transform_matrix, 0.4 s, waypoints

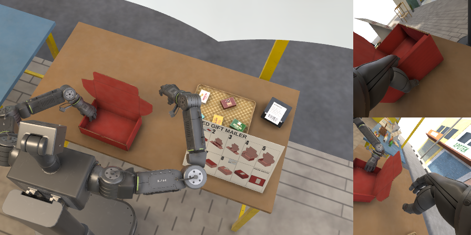R 521 -282 1153, 15 21 -97, 55 79 25, 37, tips 12 14 104, 18 64 106, 3 64 105, -11 63 102, -23 66 92. L 462 119 820, -2 0 -100, 15 99 -1, 3, tips 14 -30 103, 18 -46 105, 3 -46 105, -11 -46 102, -23 -46 91. Base. Camera -249 -497 2533, 45 9 -89, 28 -96 4
right matrix: -0.821 0.552 0.146 0.521 0.571 0.795 0.206 -0.282 -0.003 0.252 -0.968 1.153; gripper: 0.037; thumb: 0.012 0.014 0.104; index: 0.018 0.064 0.106; middle: 0.003 0.064 0.105; ring: -0.011 0.063 0.102; little: -0.023 0.066 0.092
left matrix: -0.988 0.154 -0.022 0.462 0.154 0.988 -0.003 0.119 0.021 -0.007 -1.000 0.820; gripper: 0.003; thumb: 0.014 -0.030 0.103; index: 0.018 -0.046 0.105; middle: 0.003 -0.046 0.105; ring: -0.011 -0.046 0.102; little: -0.023 -0.046 0.091
base: 0.000 0.000 0.000

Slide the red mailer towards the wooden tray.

right matrix: -0.821 0.552 0.145 0.522 0.571 0.794 0.207 -0.283 -0.001 0.253 -0.968 1.151; thumb: 0.013 0.015 0.104; middle: 0.003 0.065 0.105
left matrix: -0.988 0.153 -0.024 0.463 0.153 0.988 -0.003 0.118 0.023 -0.006 -1.000 0.820; gripper: 0.000; thumb: 0.015 -0.062 0.085; index: 0.016 -0.024 0.093; middle: 0.004 -0.038 0.101; ring: -0.010 -0.043 0.100; little: -0.023 -0.047 0.091
base: 0.076 -0.090 0.058
